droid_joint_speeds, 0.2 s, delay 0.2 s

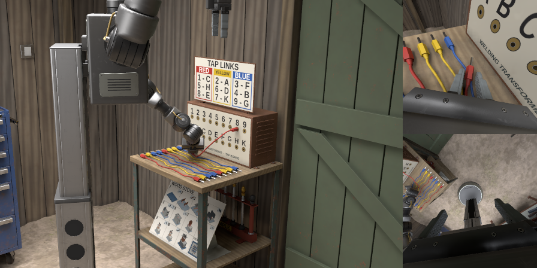R joints 161 9 -124 113 -40 57 -161, 379 -77 1444, 0 0 -100, 0 -100 0, 110. L joints 18 48 -55 69 -6 -72 -51, 432 626 822, 15 75 -64, 98 -19 0, 26. Torso joints 929. Base. Camera 1 -1576 1510, 20 94 -26, 98 -21 2

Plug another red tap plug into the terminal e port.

[0.00, 0.00, -0.01, 0.00, 0.00, 0.00, -0.01, 0.00, 0.00, 0.00, 0.00, 0.00, 0.00, 0.00, 0.00, 1.00, 0.000, 0.000, 0.000, 0.00]
